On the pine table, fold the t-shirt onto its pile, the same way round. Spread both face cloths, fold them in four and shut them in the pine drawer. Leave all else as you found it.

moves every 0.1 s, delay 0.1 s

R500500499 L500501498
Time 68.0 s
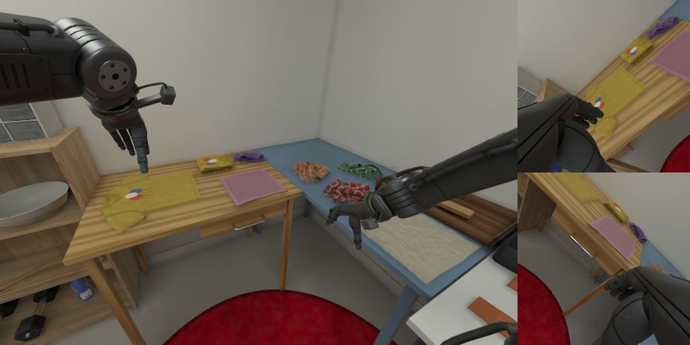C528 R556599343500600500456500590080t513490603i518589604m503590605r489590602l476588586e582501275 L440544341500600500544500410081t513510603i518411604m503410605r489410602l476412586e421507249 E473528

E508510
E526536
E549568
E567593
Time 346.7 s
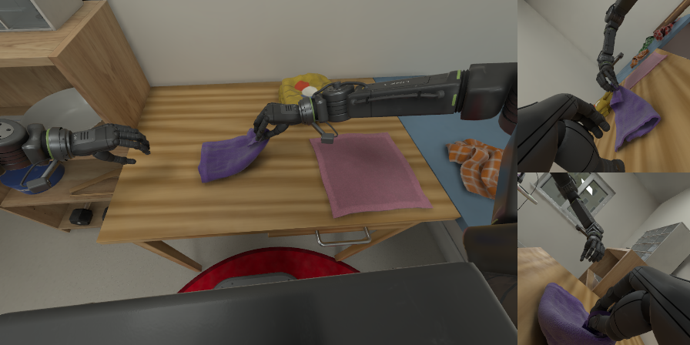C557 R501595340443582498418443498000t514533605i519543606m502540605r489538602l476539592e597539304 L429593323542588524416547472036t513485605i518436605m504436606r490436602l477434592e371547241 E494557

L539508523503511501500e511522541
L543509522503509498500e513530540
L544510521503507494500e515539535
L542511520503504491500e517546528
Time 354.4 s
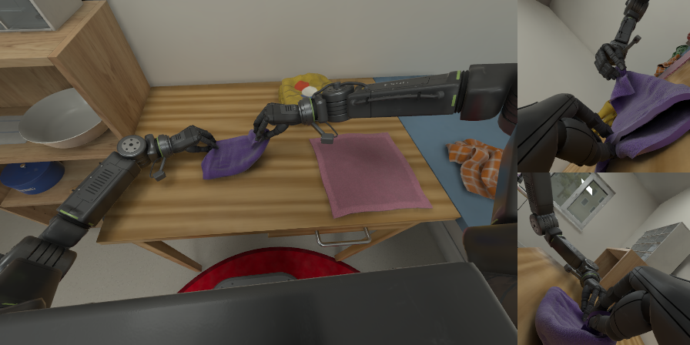C557 R500595340443582498418443498000t514533605i519543606m502540605r489538602l476539592e597540304 L466615347566570528435572473000t513469606i519454606m502459606r489461602l477460592e397599262 E494557

L500498499
R501499499 L499496499
L499494499500499500500
R501498499500501500500 L498492499
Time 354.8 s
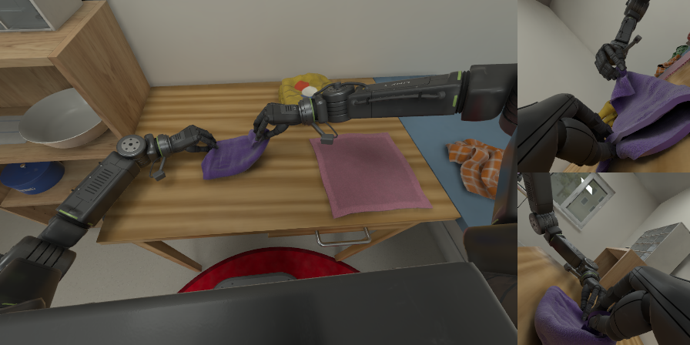C557 R500595340443582499418443498000t514533605i519543606m502540605r489538602l476539592e597540304 L466614347566570527435571473000t514469606i520454606m504458607r489461602l477460592e397599261 E494557

R501498500 L498489498500498500500
R501497500 L497488498e491489501
R501497500500501500500 L497487498500498501500e490488501
R501496499 L497487498
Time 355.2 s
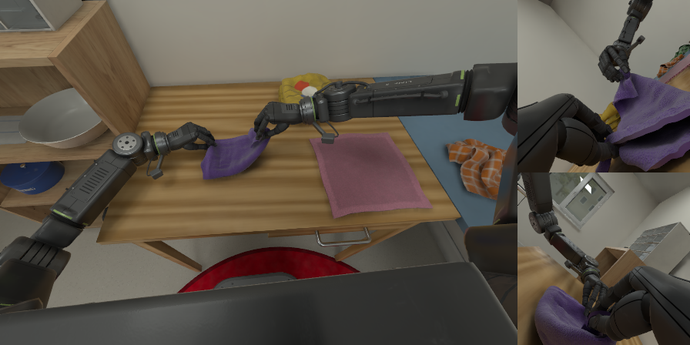C557 R501594340443582500418443499000t514533605i519543606m502540605r489538602l476539592e597539303 L465611347565570529436571472000t514469606i520454606m504458607r489461602l477460592e395597261 E494557

R501497499500501500500 L497486499499499501500
R501497499500501500500 L497487498499499501500
R501497500500502500500 L497487499
R501497500 L497487498500498501500
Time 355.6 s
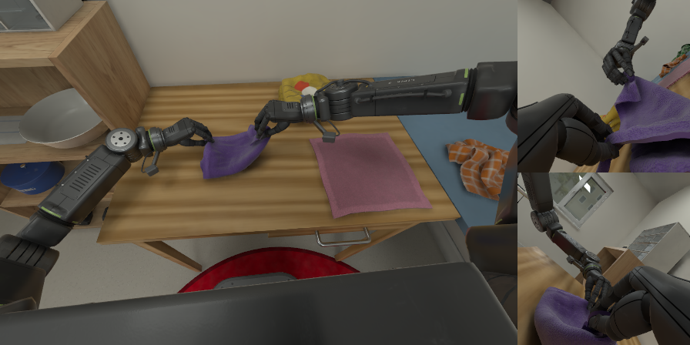C557 R501593340443582500418443500000t514533605i519543606m502540605r489538602l476539592e598538303 L464607347564571529435570470000t514469606i520454606m504458607r489461602l477460592e392594261 E494557

R501497499 L497486499500498501500
R501497499500501500500 L497486498
R501496499500501500500 L498487498500499501500
R502496500 L497488499500499501500
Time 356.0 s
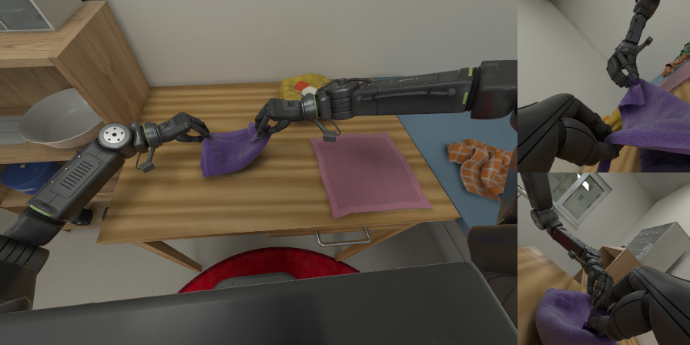C557 R501592340443582501418443501000t514533605i519543606m502540605r489538602l476539592e599538302 L463602347563572530435570469000t514469606i520454606m504458607r489461602l477460592e390591261 E494557

R501497500500501500500 L498489499
R501498500 L498490499500499500500
R501499499500501500500 L499493499499499500500
L499496499
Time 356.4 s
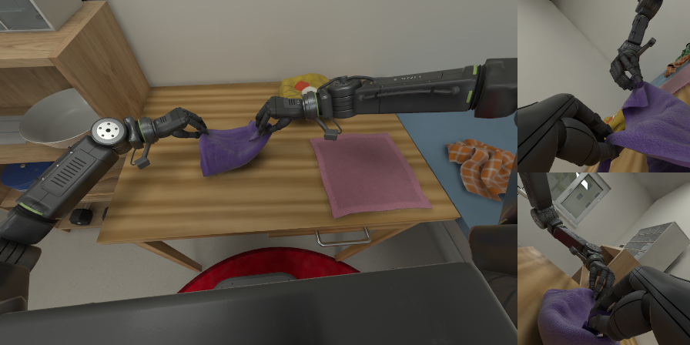C557 R502591341443582502418443502000t514533605i519543606m502540605r489538602l476539592e599537302 L462598347562572530435569468000t514469606i520454606m504458607r489461602l477460592e389589261 E494557

hold
R500500499
L500500499
hold
hold
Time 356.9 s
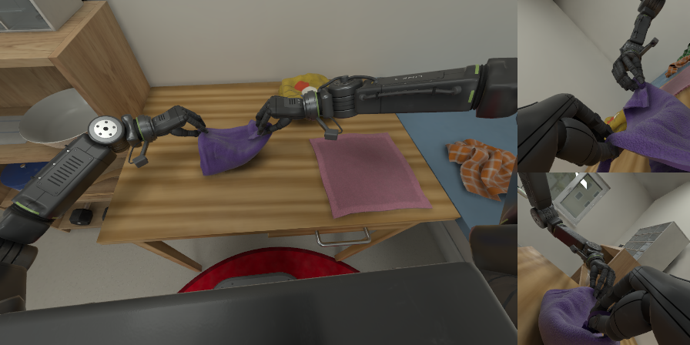C557 R502590341443582502418443502000t514533605i519543606m502540605r489538602l476539592e599537301 L462597347562573530435569467000t514469606i520454606m504458607r489461602l477460592e388588261 E494557

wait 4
R501499500 L499499499501499501500
R501498501499501500500 L498496499
R501495502498501500500 L498493499501499502500
R501493503497501501500 L498490499
R501490504495501501500 L497488500501499502500
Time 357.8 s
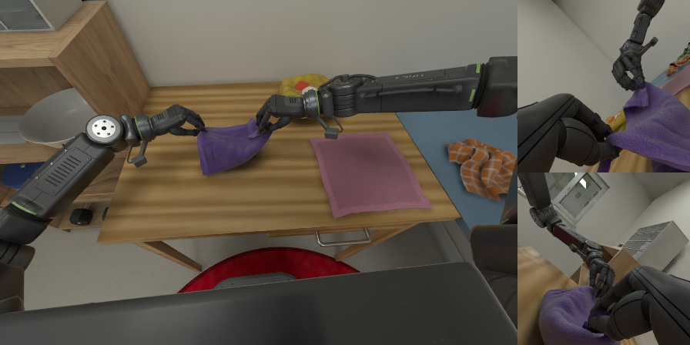C557 R502590341443582502418443503000t514533605i519543606m502540605r489538602l476539592e599536301 L461596347561573531435568467000t514469606i520454606m504458607r489461602l477460592e387588261 E494557

R502488505495502501500 L496485500502499502500
R502487506494502501500 L496484500502499503500
R502487506494502501500 L496483500502499503500
R501487507494502502500 L496483501502499502500
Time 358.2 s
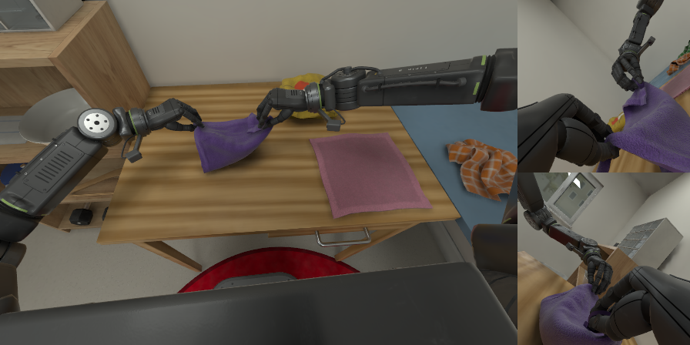C557 R502586342443582498418443507000t514533605i519543606m502540605r489538602l476539592e599534301 L460592347559574533434567467000t514469606i520454606m504458607r489461602l477460592e386585261 E494557

R501488507494502502500 L496483501502499502500e494486504
R501487506494502502500 L496482502502499502500
R502487507495502501500 L496483501502499503500
R502487507495502501500 L496483501503499503500
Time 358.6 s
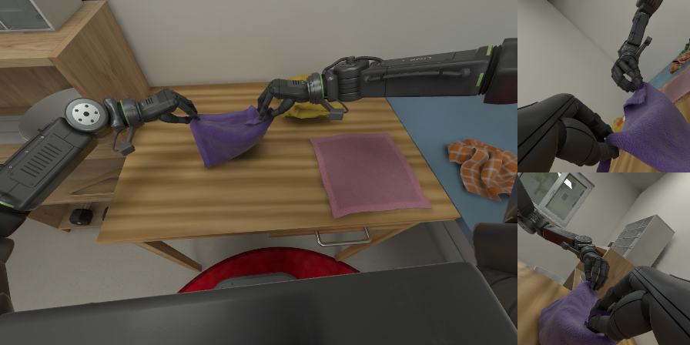C557 R503581345441580493420442514000t514533605i519543606m502540605r489538602l476539592e598532301 L458585348556575535432566468000t514469606i520454606m504458607r489461602l477460592e384581262 E494557

R501487507494502501500 L496483501503499503500
R501487507494502502500 L496483502503499502500
R501487507494502502500e498498501 L496483502503499502500
R501487507494502502500e499498500 L496483502502499502500
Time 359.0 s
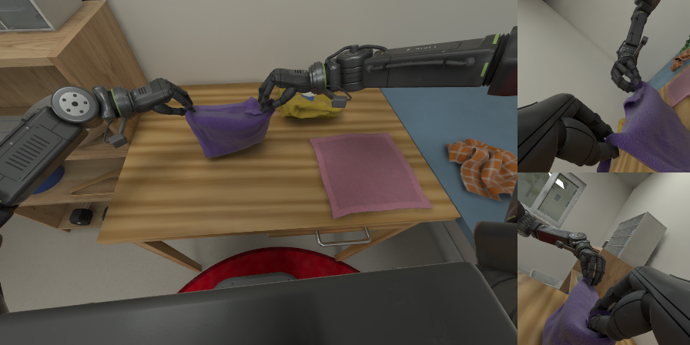C557 R503577347440579490421442519000t514533605i519543606m502540605r489538602l476539592e597530302 L457580348554576538430565469000t514469606i520454606m504458607r489462602l477460592e383577263 E494557

R502487507495503502500 L497483502502499502500
R501487507495503502500 L497483502503499502500
R501488507494502501500 L497483502503499502500
R501488508494502501500 L496484502503499502500
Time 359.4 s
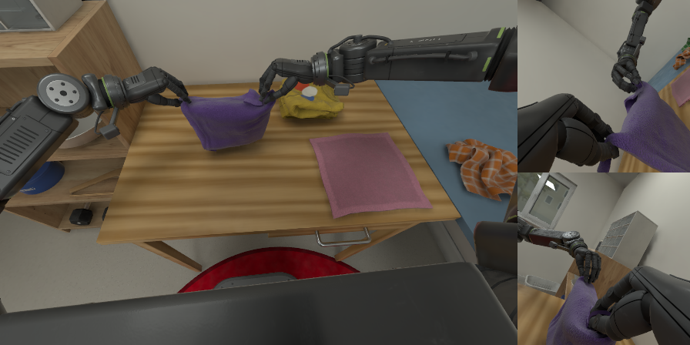C557 R503572350438577486423442525000t514533605i519543606m502540605r489538602l476539592e597529302 L456574350551576540429564470000t514469606i520454606m504458607r489461602l477460592e382574264 E494557

R501488508494502501500 L496484503503499502500
R501487508495503502500 L496484503503498502500
R501487507495502502500 L497483503503498502500
R501487508495503502500 L497483503503499502500
